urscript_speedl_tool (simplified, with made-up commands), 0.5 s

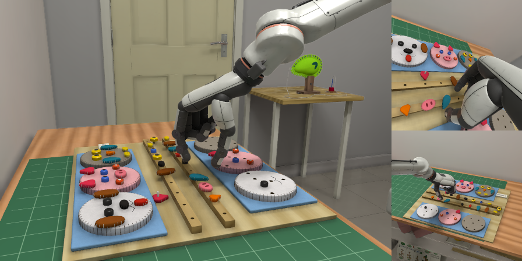R 14 245 686, -5 100 1, -93 -5 36, 28, tips 21 32 177, 21 101 178, 9 62 106, -14 57 94, -30 55 84. Base. Camera 321, 0 26 96, 100 -1 0

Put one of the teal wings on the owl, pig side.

speedl(in_tool([0.007, 0.003, 0.013, 0.00, 0.00, 0.00]), a=5)
rq_move(203)
set_thumb([0.000, 0.000, 0.000])
set_index([0.000, 0.000, 0.000])
set_middle([0.000, 0.000, 0.000])
set_ring([0.000, 0.000, 0.000])
set_little([0.000, 0.000, 0.000])
set_base([0.000, 0.000, 0.000])
